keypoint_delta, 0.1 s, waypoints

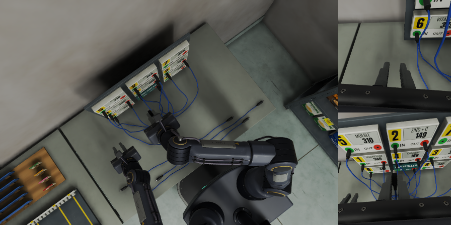R -79 951 109, -42 71 56, 80 1 59, 11. L -241 1149 -12, -50 70 51, 80 14 58, 22. Base. Camera 1260, -2 99 12, 100 2 0

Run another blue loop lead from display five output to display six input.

R429521508510498511494498497 L467499455518496514518508514 B501500500
